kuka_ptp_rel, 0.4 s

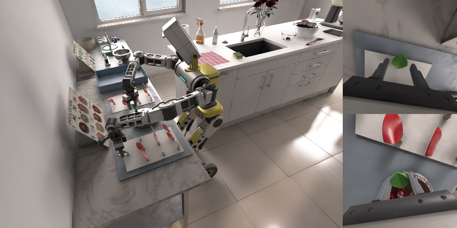R joints 100 35 -104 98 -85 82 -57, 456 -143 79, 1 -4 -100, -87 -49 1, 44. L joints 96 18 -114 38 111 -81 17, 616 227 67, 0 0 -100, -2 -100 0, 57. Torso joints 320. Base. Camera 569 965 895, -27 -71 -65, -92 39 -5

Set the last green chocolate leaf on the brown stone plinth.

R: PTP_REL {A1 -0.21, A2 0.17, A3 -0.14, A4 0.01, A5 -0.20, A6 -0.19, A7 0.36}
R: GRIP(40.6)
L: PTP_REL {A1 -0.73, A2 -0.15, A3 0.16, A4 -0.32, A5 -0.28, A6 0.49, A7 -0.09}
